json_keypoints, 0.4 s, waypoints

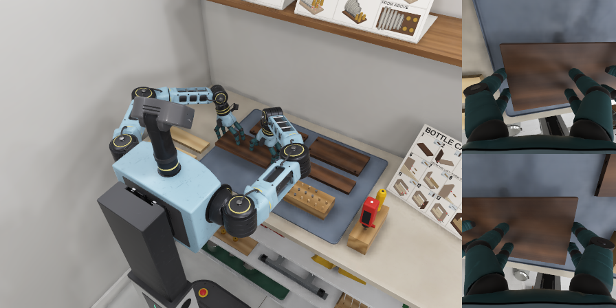R 554 13 99, 0 20 -98, -1 -98 -20, 91, tips 19 -53 131, 19 55 131, -19 55 131, -19 -52 131. L 553 188 97, 0 -20 -98, 0 -98 20, 91, tips 19 53 131, 19 -54 131, -19 -54 131, -19 53 131. Base. Camera -424 -671 1291, 53 47 -71, 60 -79 -8
{"right": {"points": [554.1, -10.3, 216.8, 554.6, 67.9, 110.1, 554.1, -41.5, 88.2], "thumb": [18.6, -52.9, 130.8], "index": [18.6, 54.8, 130.9], "middle": [-18.6, 55.1, 130.8], "ring": [-18.6, -52.5, 131.0]}, "left": {"points": [553.4, 212.0, 215.1, 553.5, 133.9, 108.5, 553.2, 242.6, 86.5], "thumb": [18.8, 53.0, 131.4], "index": [18.6, -54.1, 130.8], "middle": [-18.6, -54.0, 130.9], "ring": [-18.6, 52.6, 131.0]}, "base": [0.0, 0.0, 0.000]}

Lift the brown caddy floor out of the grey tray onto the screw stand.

{"right": {"points": [544.8, -37.3, 228.5, 545.0, 34.6, 121.2, 544.9, -59.2, 101.2], "thumb": [18.6, -53.1, 130.8], "index": [18.6, 33.9, 131.8], "middle": [-18.6, 33.1, 131.8], "ring": [-18.6, -53.6, 130.8]}, "left": {"points": [545.2, 175.8, 228.0, 545.1, 103.7, 120.7, 545.3, 197.7, 100.6], "thumb": [18.8, 53.5, 131.3], "index": [18.6, -33.1, 131.8], "middle": [-18.6, -34.1, 131.9], "ring": [-18.6, 53.0, 130.9]}, "base": [-0.2, -0.1, 0.000]}
